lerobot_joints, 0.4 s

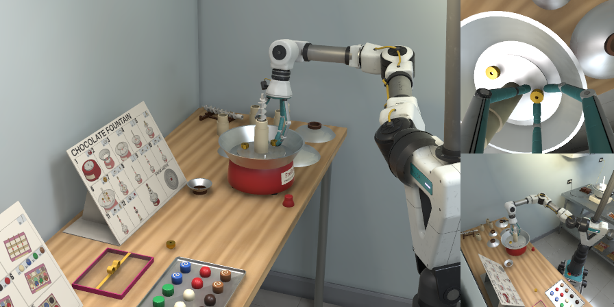R joints 65 120 -68 80 -63 87 -31, 258 -700 127, 12 16 -98, -99 12 -10, 29, tips 0 -21 200, 18 10 199, -18 10 199. Torso joints 271. Base. Camera 830 1404 1078, -18 -89 -42, -98 20 0
{"j1.pos": 65.5, "j2.pos": 119.5, "j3.pos": -68.1, "j4.pos": 79.9, "j5.pos": -63.3, "j6.pos": 87.1, "j7.pos": -31.2, "grip.pos": 17, "thumb_x.pos": 0.0, "thumb_y.pos": -20.6, "thumb_z.pos": 199.8, "index_x.pos": 18.1, "index_y.pos": 10.2, "index_z.pos": 199.5, "middle_x.pos": -18.5, "middle_y.pos": 10.2, "middle_z.pos": 199.2, "t1.pos": 270.8, "forward.pos": 0.0, "left.pos": 0.0, "turn_left.pos": 0.0}

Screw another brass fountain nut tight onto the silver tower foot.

{"j1.pos": 65.4, "j2.pos": 122.5, "j3.pos": -69.4, "j4.pos": 83.9, "j5.pos": -62.5, "j6.pos": 82.2, "j7.pos": -13.3, "grip.pos": 2, "thumb_x.pos": 0.0, "thumb_y.pos": -5.2, "thumb_z.pos": 194.2, "index_x.pos": -0.6, "index_y.pos": 0.0, "index_z.pos": 192.3, "middle_x.pos": -0.3, "middle_y.pos": 0.1, "middle_z.pos": 192.4, "t1.pos": 271.0, "forward.pos": -0.1, "left.pos": 0.0, "turn_left.pos": 0.0}
